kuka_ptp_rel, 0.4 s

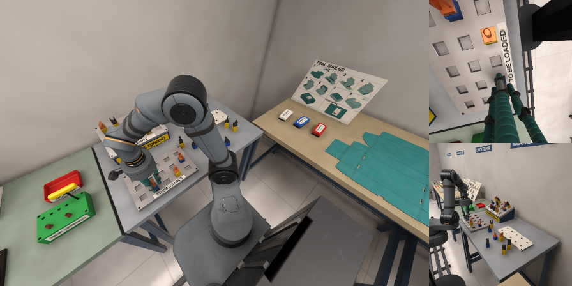R joints 31 -82 12 118 -16 58 95, 382 150 54, 0 0 -100, -86 -50 -1, 30. Torso joints 701. Base. Camera 0 119 652, 51 -42 -75, -64 -77 0

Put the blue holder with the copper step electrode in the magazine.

PTP_REL {A1 0.41, A2 -0.26, A3 1.68, A4 1.09, A5 1.02, A6 -3.28, A7 0.82}
GRIP(20.8)
